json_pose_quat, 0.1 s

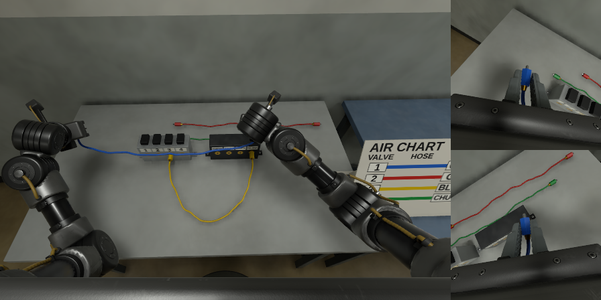R 584 -113 245, 59 -19 -79, -32 -95 0, 16. L 569 473 248, 66 25 -71, 36 -93 0, 16. Base. Head 0 55. Camera 121 0 787, 57 0 -82, 0 -100 0
{"right": {"position": [0.584, -0.113, 0.245], "rotation": [0.050, 0.933, -0.152, 0.322], "gripper": 0.016}, "left": {"position": [0.569, 0.473, 0.248], "rotation": [0.069, -0.908, -0.172, -0.377], "gripper": 0.016}, "base": [0.000, 0.000, 0.000], "head": [0.000, 0.959]}

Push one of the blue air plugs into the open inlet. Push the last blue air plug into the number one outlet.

{"right": {"position": [0.580, -0.101, 0.220], "rotation": [0.032, 0.935, -0.140, 0.324], "gripper": 0.000}, "left": {"position": [0.568, 0.453, 0.224], "rotation": [0.060, -0.906, -0.166, -0.385], "gripper": 0.000}, "head": [-0.002, 0.958]}
